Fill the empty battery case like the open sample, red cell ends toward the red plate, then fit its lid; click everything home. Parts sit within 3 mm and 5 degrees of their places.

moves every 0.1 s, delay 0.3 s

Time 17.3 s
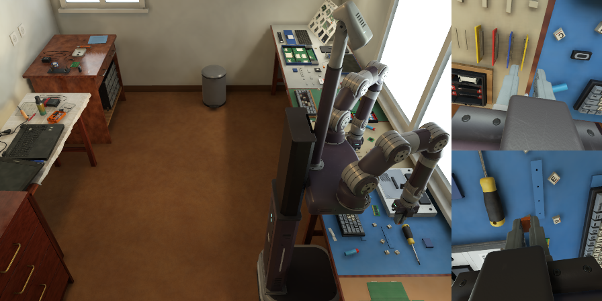C541 R702836510500600500400500494013e692710508 L675837625500600500503500400025e676710626

L499500500
L499507502
L499515503500501500500
L499523502
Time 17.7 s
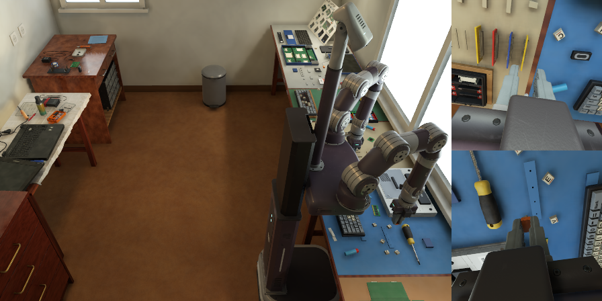C541 R701836510500600500400500496013e690710508 L675837624500600500503500400025e676710626

L499526502
L499523500501500499500
L499518499
L499510499
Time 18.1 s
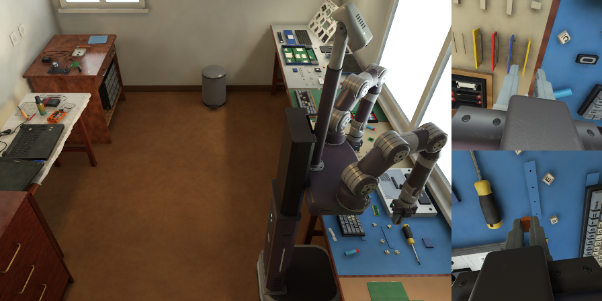C541 R701836510500600500400500496013e690710508 L675843626500600499503499400025e677717628

hold
hold
hold
L500502500
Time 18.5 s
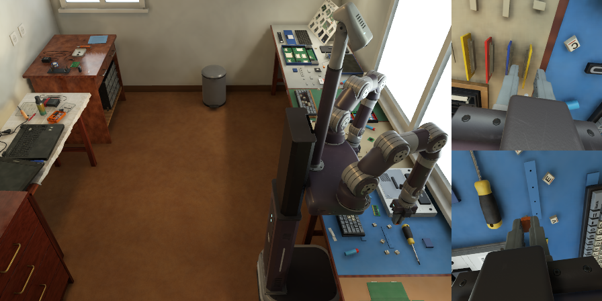C541 R701836510500600500400500496013e690710508 L675852626500600500503500400025e679725630

L501506500
L500505499
L500502499500500500475
hold
hold
